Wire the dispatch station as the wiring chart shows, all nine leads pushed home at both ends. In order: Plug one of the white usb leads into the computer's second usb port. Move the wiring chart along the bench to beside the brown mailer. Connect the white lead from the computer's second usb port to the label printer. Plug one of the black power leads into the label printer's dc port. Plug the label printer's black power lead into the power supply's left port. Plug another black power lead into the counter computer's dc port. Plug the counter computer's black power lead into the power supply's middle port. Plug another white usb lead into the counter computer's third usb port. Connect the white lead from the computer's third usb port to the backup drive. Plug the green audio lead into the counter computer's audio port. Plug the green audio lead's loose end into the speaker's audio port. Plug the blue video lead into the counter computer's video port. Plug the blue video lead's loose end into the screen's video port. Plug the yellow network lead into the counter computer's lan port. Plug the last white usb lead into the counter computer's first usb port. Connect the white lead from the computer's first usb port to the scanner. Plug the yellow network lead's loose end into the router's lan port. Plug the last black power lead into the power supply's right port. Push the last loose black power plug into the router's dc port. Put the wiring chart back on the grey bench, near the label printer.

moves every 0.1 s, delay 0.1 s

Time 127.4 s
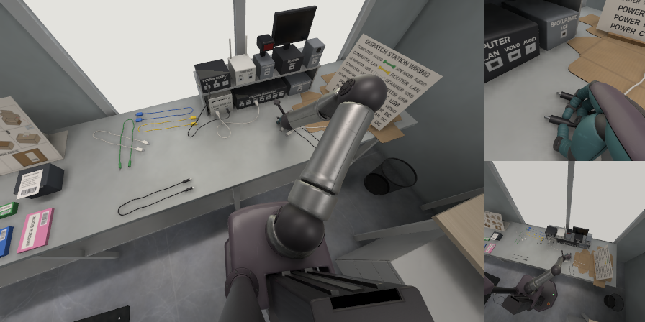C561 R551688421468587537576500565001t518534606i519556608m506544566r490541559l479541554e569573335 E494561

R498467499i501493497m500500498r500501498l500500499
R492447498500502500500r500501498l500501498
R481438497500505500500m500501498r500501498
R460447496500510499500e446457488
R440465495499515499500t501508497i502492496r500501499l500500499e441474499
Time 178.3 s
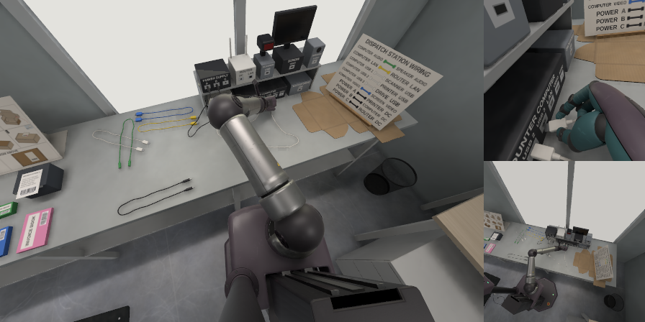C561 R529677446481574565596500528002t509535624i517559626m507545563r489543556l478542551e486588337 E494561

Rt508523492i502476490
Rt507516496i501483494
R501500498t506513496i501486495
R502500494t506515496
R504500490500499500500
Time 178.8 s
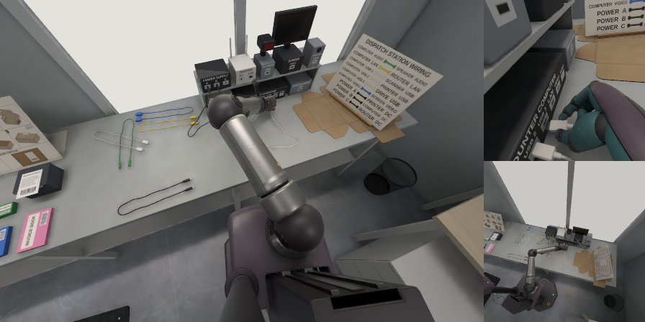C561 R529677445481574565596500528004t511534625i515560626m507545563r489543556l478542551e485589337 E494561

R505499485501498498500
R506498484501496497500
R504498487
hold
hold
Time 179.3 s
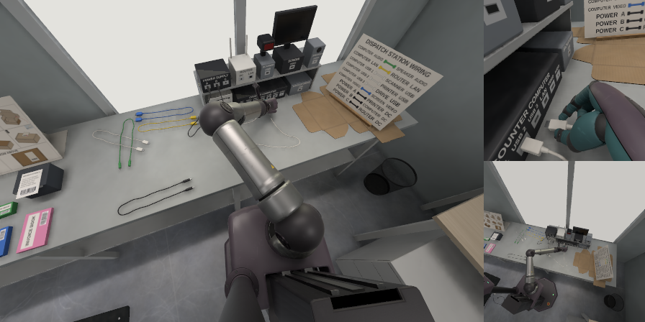C561 R530677441481574565595497532004t512533625i515560626m507545563r489543556l478542551e479592333 E494561

hold
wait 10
Re499502500
Re510489505
R501500499e523477510
Re538464514
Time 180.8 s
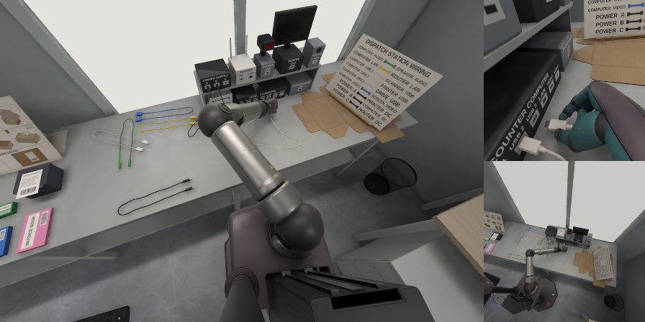C561 R530678440481574564595497532004t512533625i515560626m507545563r489543556l478542551e479591333 E494561

Re551457518
Re560456519
Re562461517
Re560470514
Re556478512
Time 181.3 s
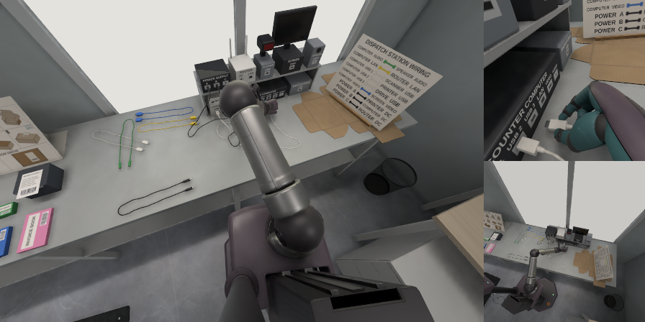C561 R530678440481574565595497531004t512533625i515560626m507545563r489543556l478542551e499577340 E494561

R500497500
Re525493505
hold
hold
hold
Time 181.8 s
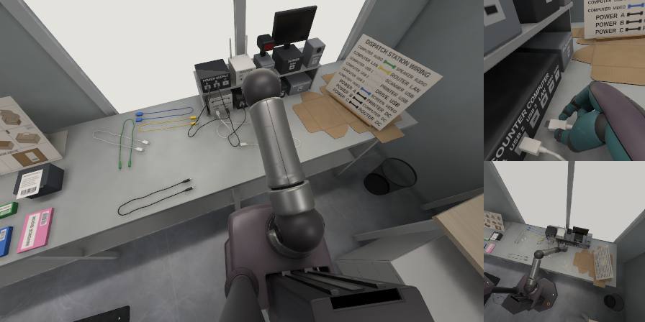C561 R530678441481574565595497532004t512533625i515560626m507545563r489543556l478542551e509573342 E494561

hold
R501499502503501503500
R501499505505502506500
R501499508507502508500
R501499508507502508500
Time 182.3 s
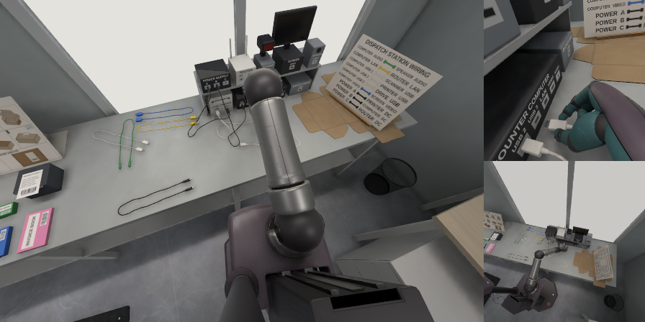C561 R530677442478569568595501530004t512533625i515560626m507545563r489543556l478542551e510574342 E494561

R500499506505502506500t502515495
hold
hold
hold
hold
R501499502
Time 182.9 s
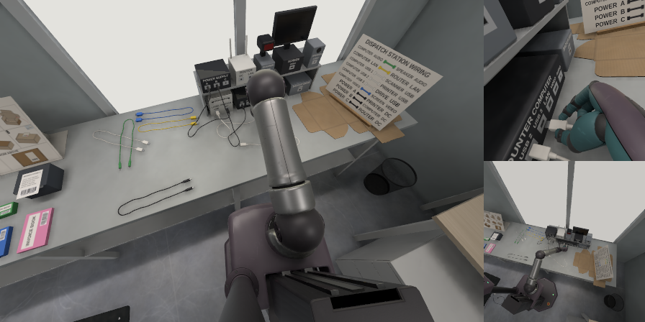C561 R530677444476566571596504529004t512533625i515560626m507545563r489543556l478542551e512575343 E494561

R500498504
R500498506
R499498505
R498499504500501498500
R497500502501501496500
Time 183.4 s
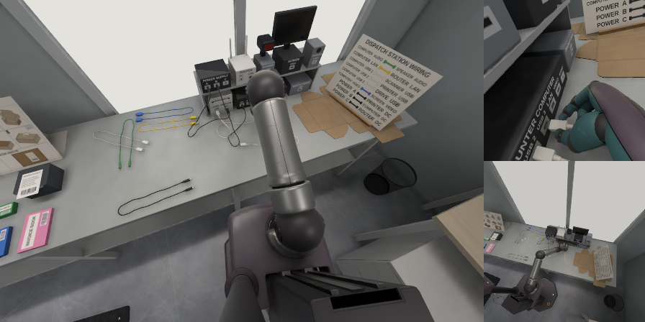C561 R529677446476566571596503529004t511534625i515560626m507545563r489543556l478542551e511576343 E494561

R496500501
Rt505517495i503482494
Rt505520494i503480493
Rt505522493i504477491
Rt506524491i505474489
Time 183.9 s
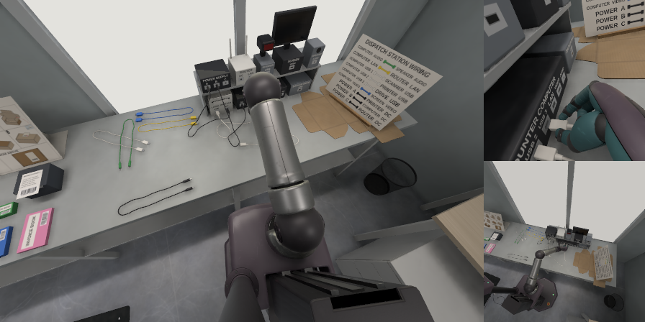C561 R529677446479567572596500528003t511535625i515560626m507545563r489543556l478542551e510577344 E494561

Rt506526490i505472488
Rt507531486i507467484
R496499502t508536483i508463480
R494499503t508537482i507462479
R493499503
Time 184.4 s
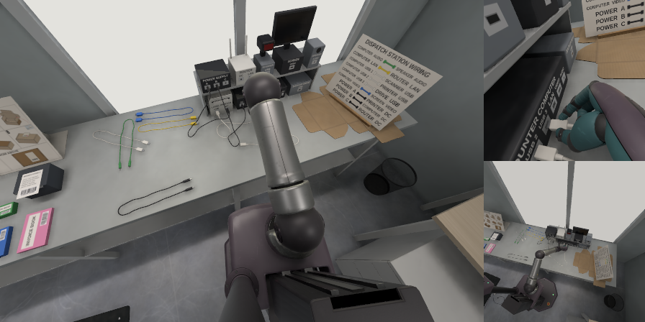C561 R528677446480567572596500528002t511535624i515560626m507545563r489543556l478542551e509577344 E494561

hold
hold
R495499503
hold
hold
R494499503500500500500
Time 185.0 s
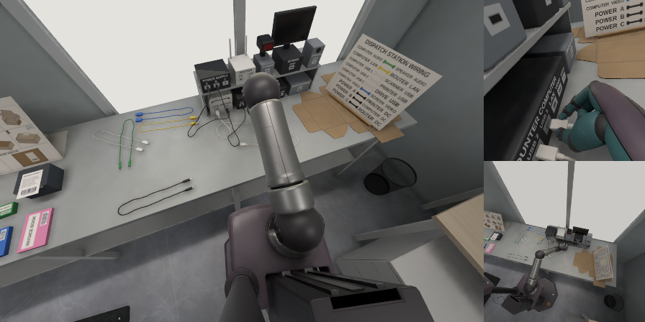C561 R528677447480567572596500527002t510536624i516560626m507545563r489543556l478542551e509577344 E494561

R493499504500501500500
R491499505
R490499507t510535483
R490499508
R490500510501499501500t510536482
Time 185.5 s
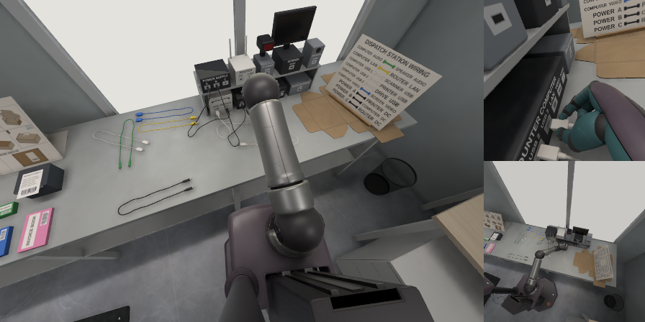C561 R527677447482567572597499525001t510537624i516561626m507545563r489543556l478542551e509578344 E494561

hold
hold
hold
hold
R495500503
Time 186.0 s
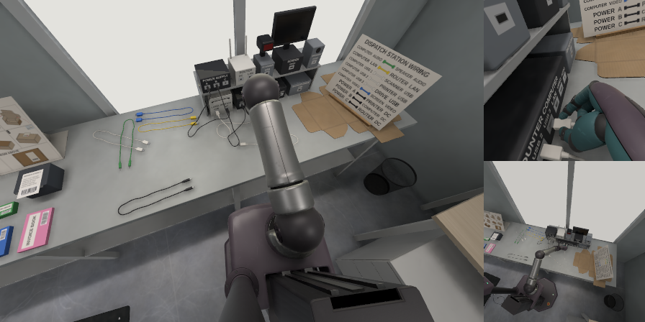C561 R527677448482567572597500525000t507539623i515562627m507545563r489543556l478542551e509578345 E494561

R498500499
R500500495
R502500491
R504500488
R506500485
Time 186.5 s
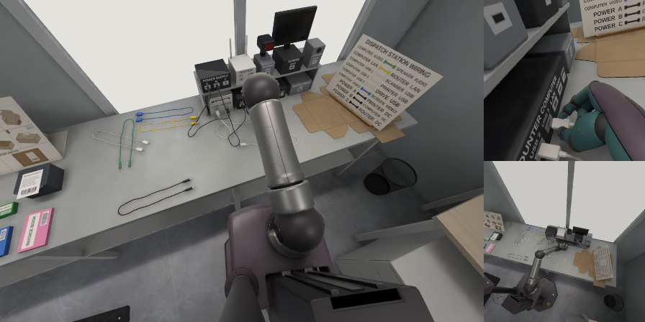C561 R528677445481567572597500526000t508538623i516562627m507545563r489543556l478542551e509577343 E494561

R509499484t510531485i506463481
R510499484t509523491i504470487m500501499l500500499
R510499485t509516495i502478492r500501499
R509499486
R507499489
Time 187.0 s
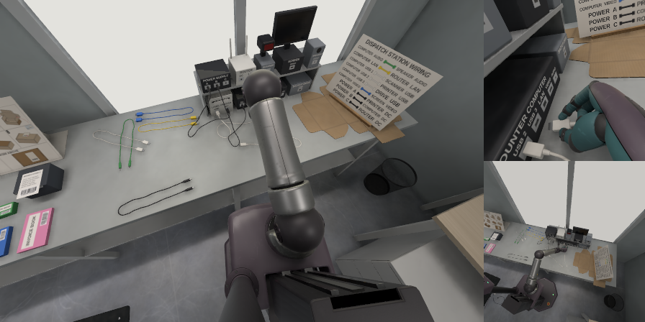C561 R531677440481566572597500526002t507536624i515561626m507546562r490544555l478542550e510574342 E494561

hold
hold
hold
hold
R504489491
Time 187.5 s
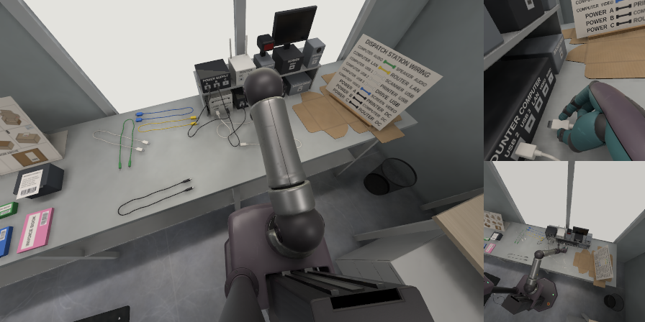C561 R532677438481566572597500526003t509535624i515561626m507546562r490544555l478542550e510573342 E494561

R505478481
R502471465e497465478
R495472451e494462473
R484484442499501500500e489467473
R474496437t508523492i505475490m500499501r500499500l501500501e485476476
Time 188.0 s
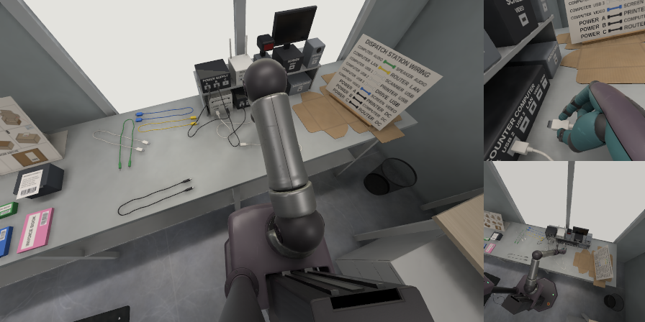C561 R531669426481566572597500526003t509535624i515561626m507546562r490544555l478542550e509562334 E494561

R467507435t508526490i505472488
R463514435499500499500t509529488i506469486
R465520439499500499500t510533485i507466483
R469526446t510536483i506463480
R478531461499500500500t511537482i507462479
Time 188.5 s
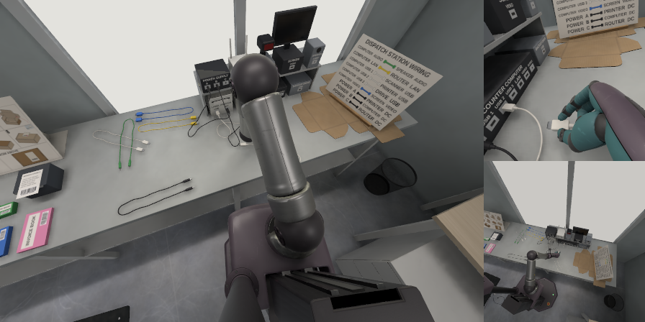C561 R518674403482568571597500525001t507536624i516559626m507545563r490543556l478542551e501558329 E494561

R487532476t512534484i506465482
R495525489t515526490i504474488m500501499r500501499
Rt515518496i502483493l500500499
Rt512511497i501491496
Rt509504500i499500500m500499501r500499501l500499501
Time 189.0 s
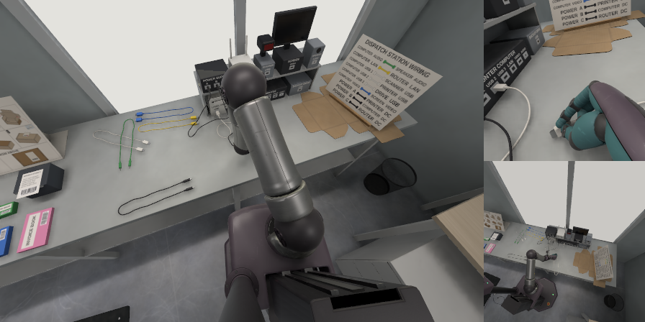C561 R515682397482568571597500525000t508546621i518545622m507546562r490544555l478542550e498564332 E494561

Rt507500501i499503502m500499504r500498503l501499503
Rt508501501i500501501m500499505r500498504l501499504
Rt507498502i499504502m499499511r500498510l501498508
Rt508511497i501493497m499499507r500499506l501498505
R501499499t510523489i504481489m500500502r500500501l500500501
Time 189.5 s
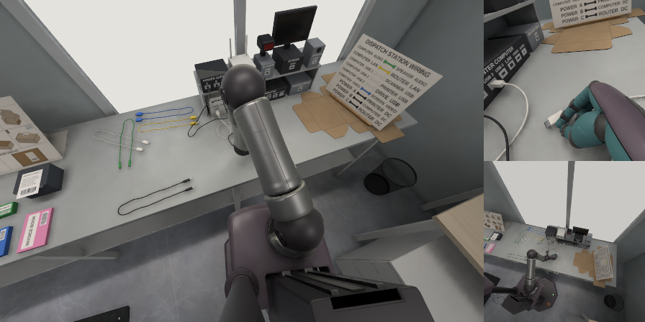C561 R515683397482568571597500525000t508546622i518545623m506543572r490540564l479539558e498565332 E494561

R502496499500499500500t511528485i505476485m500500497l501500498
R505487498500494500500t510521490i504483490r500500497l501501498
R509479499499488500500t507507497i501497498m500500497r500500497l501501498
R513477500498478499500t506498502i500506503m500500497l500500498
R517481502498471499500t505496503i500508504m500500498
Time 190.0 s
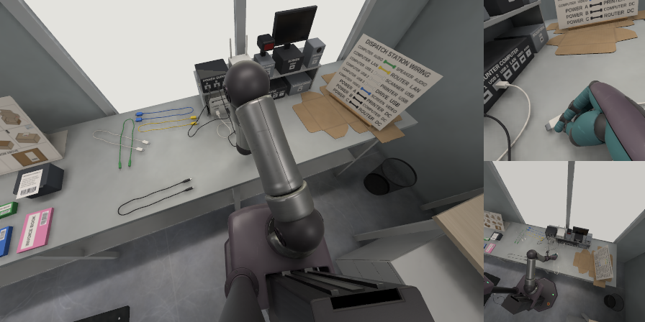C561 R516678397475569568594500535000t509551619i519540620m506544568r490541560l479540554e502560330 E494561

R518487503497466499500t505490503i500513505m500499501r500500501l500499501
R519492504497464499500t504481504i499520506m500499504r500499503l500500503
R519494504497463499500t504477504i499524505m500500505r500500506l500499503
R519496503498463499500t504480503i500521504m500500505r500500505
R519498503498462498500i499510501l500500502
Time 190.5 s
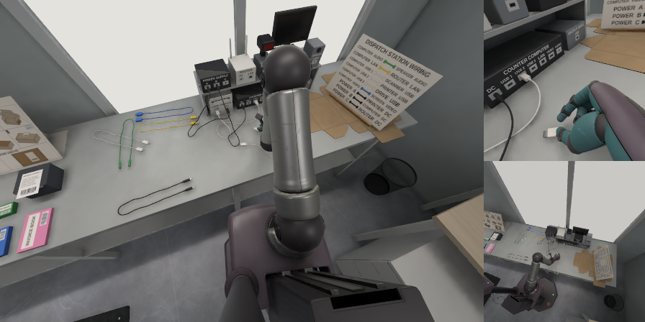C561 R522675398449572548569500572009t512530624i518564626m506544573r490540565l478539557e524555332 E494561

R518499503499463498500i499503500l500500502
R518499503499464498500t501499501i498501500e560505499
R516500502499469498500l501500501e548507499
R512500501499479498500i498500500
Rt501500500i499500500
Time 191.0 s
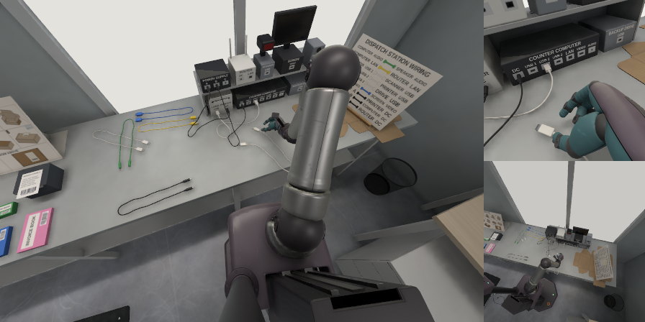C561 R526675399436574522532500595014t513527625i516567626m506543574r490540566l479539559e545556332 E494561

hold
R501499499500498500500t502500500i499499499
Rt501500500
hold
hold
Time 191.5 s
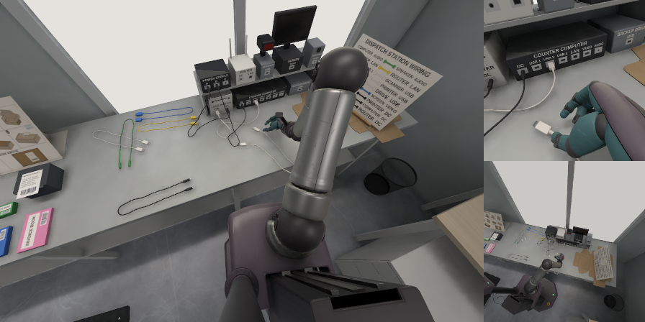C561 R527675399436574519528500596013t515527624i515566625m506543574r490540566l479539559e547556332 E494561

R492505501500505500500
R485511502500510500500
R477518503500514500500
R476521503500515500500
R481521503501512500500
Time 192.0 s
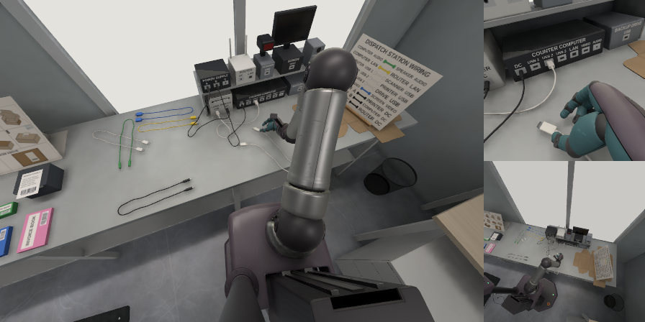C561 R521680400438574527540500591013t515527624i515566625m506543574r490540566l479539559e540559335 E494561

R487518502501508499500
hold
R497506500
hold
Rt500505500i500496500
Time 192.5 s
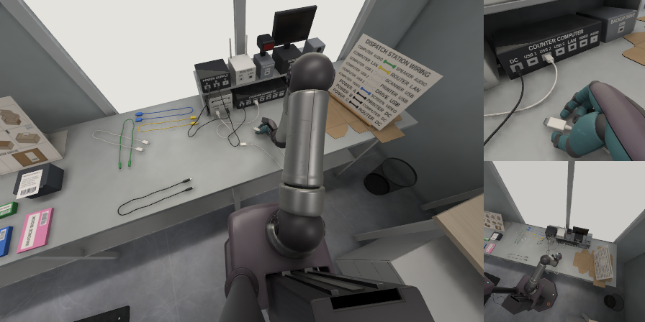C561 R519684401440574531545499589013t515527624i515566625m506543574r490540566l479539559e535563338 E494561

hold
Rt499505500i500496500
Rt499505500i500496500
Rt499505500i501496500
Rt499505500i500497500
Rt499505498i501496498
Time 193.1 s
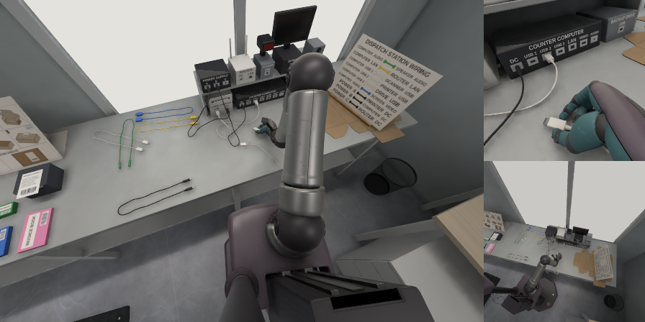C561 R519684401440574531545500589005t516532625i515561626m506543574r490540566l479539559e535563339 E494561

Rt499510496i501490496m500500497r500500497l500500498
Rt500515495i502486495
Rt500513496i502489497m500500497r500500497l501500497
Rt499508497i501493498m500500497r500500497
Rt499505499i501495499m500500497r500500497l501501498
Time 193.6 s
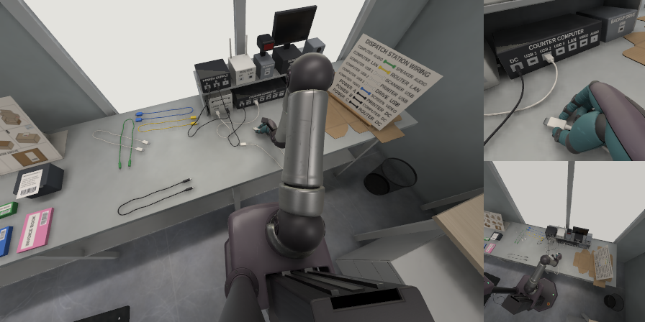C561 R519684401440574531545499589004t516533624i516560625m506544571r490540562l479539556e535563339 E494561

Rm500500497r500500497l500500498
Rm500500497r500500497l500500498
Rm500500497r500501498l500501498
R501499497t500507498i501492498
R505496486t500510497i501489497m500501497r499501499l500501499
R510490473i501489496r499501498l500501499
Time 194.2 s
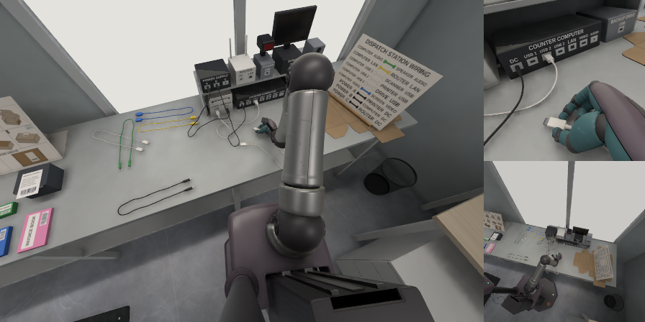C561 R519684401440574531545499589004t516533625i516561626m506544566r490541559l479541553e535562338 E494561

R516480458t500512496i502488496m500501498
R519470450500501501500m500500498r500501498l500501499
R516459454500507501500t501513496
R510454467500514500500t501515495i502486495r500501499l500500499
R502458489500523500500t502517494i503483494
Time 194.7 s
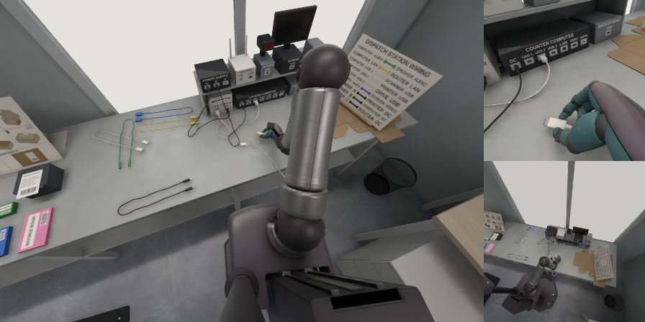C561 R524674386441574533548499588004t516533624i516560625m507545563r490542556l478542551e537550328 E494561

R494466508499529500500t502520493i503481493
R488473522499534500500t503522492i504479491
R485477529499536500500t503524491i504476490e429490476
R483479529500535500500t503525490i503475489
R483481528500533501500e421505477
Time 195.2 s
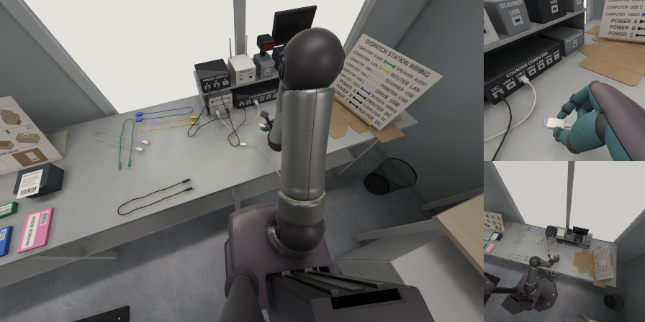C561 R524662391459575552578499563003t516534624i515560625m507545563r490543556l478542551e517543318 E494561

R483484525500529501500
R485486522500524501500
R488490516500517501500
R492494509
Rt503520493i503480492r500501499
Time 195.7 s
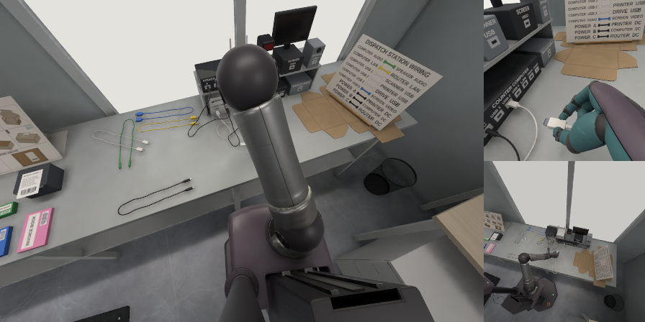C561 R520657400478575563594500534003t516534624i516560625m507545562r490543556l478542551e496546311 E494561

Rt502512496i502488496
Rt502511497
hold
Ri502488496
hold
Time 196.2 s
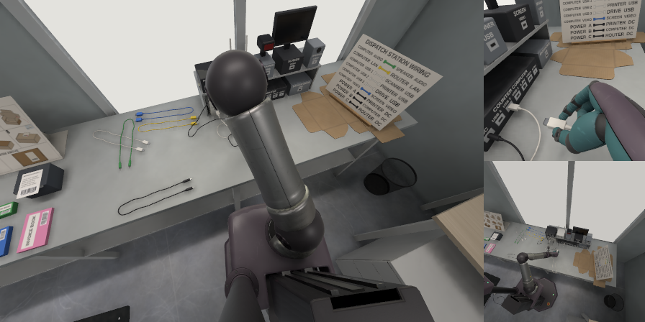C561 R519657401479575563595500531004t516533625i516560625m507545562r490543556l478542551e495546311 E494561

hold
hold
B501494500
R501499499 B504483500
B508468500
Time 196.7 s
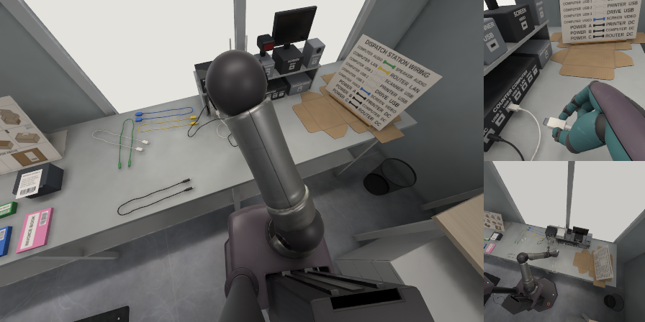C561 R519657401479575563595500531004t516533625i516560625m507545562r490543556l478542551e496546311 E494561

B511455499
B513445499
B515440499
B515438500
B515441500
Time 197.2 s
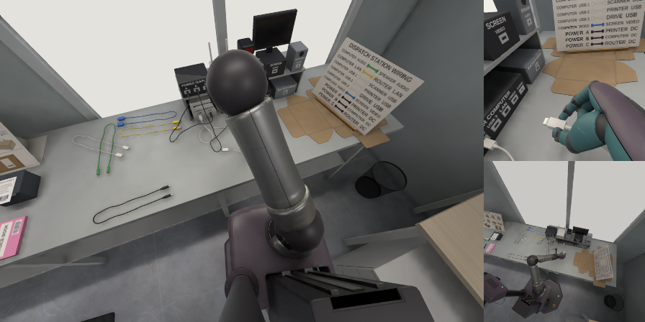C561 R519657401479575563595500531004t516533625i516560625m507545562r490543556l478542551e492546310 E494561

B513447500
B511457499
B507469500
B504483500
hold
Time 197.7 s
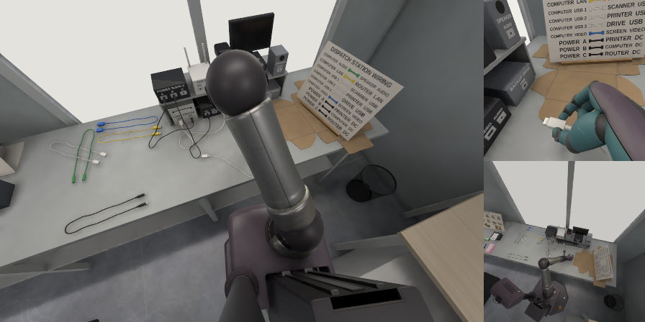C561 R518657401479575563595500531004t516533625i516560625m507545562r490543556l478542551e494546310 E494561

hold
hold
hold
hold
R487503504
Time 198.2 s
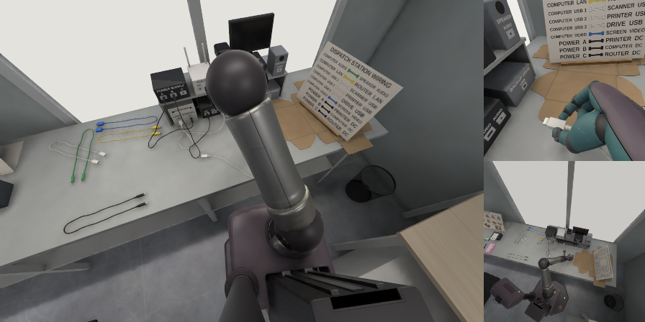C561 R519657401479575563595500531004t516533625i516560625m507545562r490543556l478542551e495546311 E494561

R471507509
R451513515
R439518519
R431523522
R431526526
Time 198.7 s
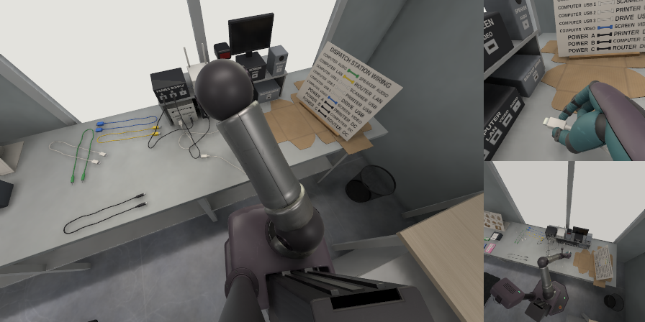C561 R499663408479575563595500531004t516533625i516560625m507545562r490543556l478542551e488553313 E494561

R440533532
R453539538
R468538539
R480531535t502515495i502486495
R489518524t502518494i503484494
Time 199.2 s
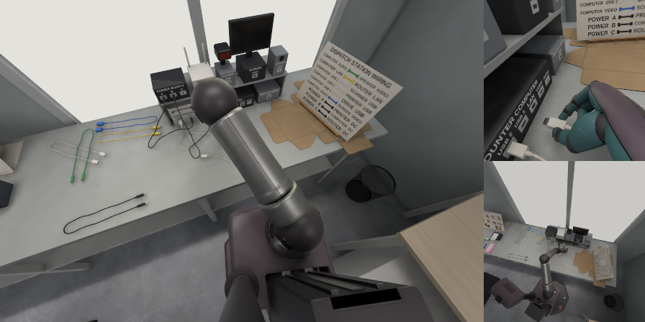C561 R484675420480575563595500531004t517533625i516560625m507545562r490543556l478542551e482569324 E494561

R495508513t502520493i503481493
Rt502513496i502488496
Rt501512496
hold
hold
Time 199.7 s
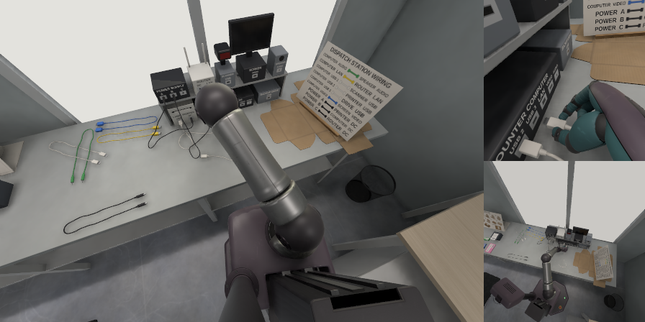C561 R482677423479575563595500531004t517533624i516560625m507545562r490543556l478542551e483572327 E494561

R499500503
R497500507501499500500
R496500510
R495499510
R497499508
R497499506
